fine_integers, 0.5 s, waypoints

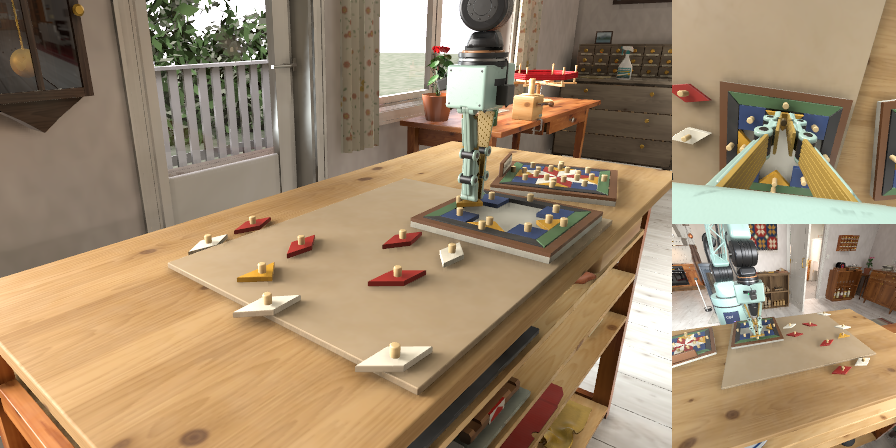R 620 190 898, 0 0 -100, -1 -100 0, 11. Camera 152 1123 1198, 63 -70 -35, -75 -67 -2
62009,18981,89823,-31382,94,53,1060

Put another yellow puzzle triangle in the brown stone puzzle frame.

62133,18998,88704,-31376,95,15,0
